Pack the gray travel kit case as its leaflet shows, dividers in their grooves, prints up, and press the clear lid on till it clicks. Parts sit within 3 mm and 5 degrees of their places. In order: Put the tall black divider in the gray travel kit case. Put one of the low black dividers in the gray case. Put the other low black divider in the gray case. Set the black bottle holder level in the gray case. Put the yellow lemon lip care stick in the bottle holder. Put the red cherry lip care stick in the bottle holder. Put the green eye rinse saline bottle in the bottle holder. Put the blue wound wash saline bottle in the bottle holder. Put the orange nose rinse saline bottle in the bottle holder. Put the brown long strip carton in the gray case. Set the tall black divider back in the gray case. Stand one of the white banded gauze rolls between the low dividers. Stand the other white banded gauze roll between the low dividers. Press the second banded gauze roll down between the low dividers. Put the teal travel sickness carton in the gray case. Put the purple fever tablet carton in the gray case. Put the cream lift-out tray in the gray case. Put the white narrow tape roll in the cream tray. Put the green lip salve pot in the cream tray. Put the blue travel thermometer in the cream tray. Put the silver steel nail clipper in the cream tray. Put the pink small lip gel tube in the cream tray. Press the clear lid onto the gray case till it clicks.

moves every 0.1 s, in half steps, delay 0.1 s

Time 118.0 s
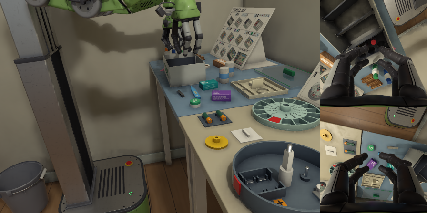C524 R518539431500600500465500594024t518480647i518520647m482520647r482481646e445496450 L514555536500600500410500544023t519519646i518481647m482481647r482520647e438498548

L522496573500466500500
L526496585501460498500i500498500
L529494589501460498500
L529492589501460498500
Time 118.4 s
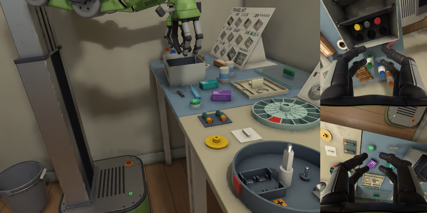C524 R518539431500600500465500594024t518480647i518520647m482520647r482481646e445496450 L520554552499600500402499519034t519525646i518475647m482475647r482525647e442497552

L527494584501462498500
L522496573501466498500
L516496553501474498500
L509496534501484498500
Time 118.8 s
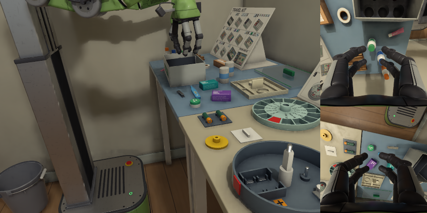C524 R518539431500600500465500594024t518480647i518520647m482520647r482481646e445496450 L526553569500600500400500492034t519525646i518475647m482475647r482525647e449494557

L504496517501492498500
hold
hold
hold
